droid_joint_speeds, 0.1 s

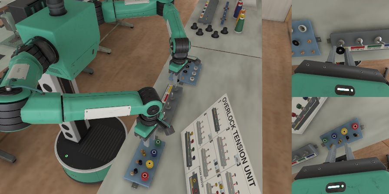R joints 115 48 -121 94 -75 77 -126, 624 -320 160, 0 -1 -100, -24 -97 1, 27. L joints 93 31 -98 95 -88 84 -131, 609 121 106, -1 0 -100, -24 -97 0, 25. Torso joints 630. Base. Camera 799 -753 848, -28 66 -70, 93 37 -2

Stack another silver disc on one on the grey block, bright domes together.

[0.00, 0.01, 0.00, 0.00, 0.00, 0.00, -0.01, 0.76, -0.03, -0.03, -0.02, -0.02, -0.03, -0.03, 0.01, 0.83, 0.001, 0.000, 0.000, 0.00]
